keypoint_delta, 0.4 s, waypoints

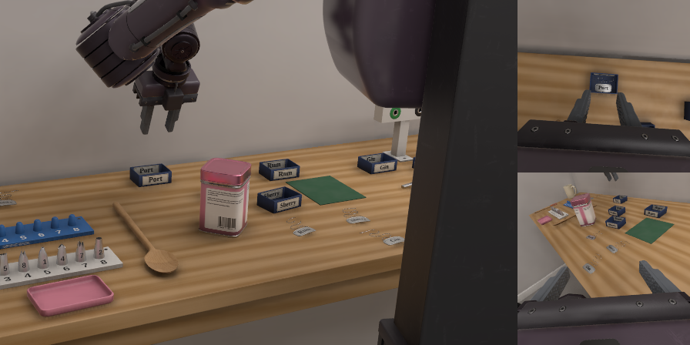R 389 521 1437, -92 39 6, 13 14 98, 110. L -163 496 1582, -20 90 38, 88 0 47, 40. Camera 622, 2 34 94, 100 -6 0

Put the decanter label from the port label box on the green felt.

R500499499500501499500501499 L490560526500502499500501497
